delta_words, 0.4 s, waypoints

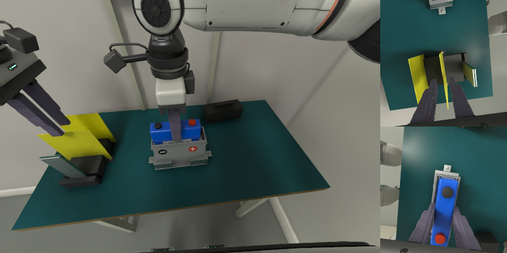R -38 292 245, 0 100 0, -12 0 99, 35. L -330 267 235, 0 100 0, 11 0 -99, 26. Base. Camera 445, 0 75 66, 100 0 0

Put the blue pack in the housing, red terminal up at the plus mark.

R down 12 near 1 tipaway 0 close 10 L near 1 tipaway 0 B500500500
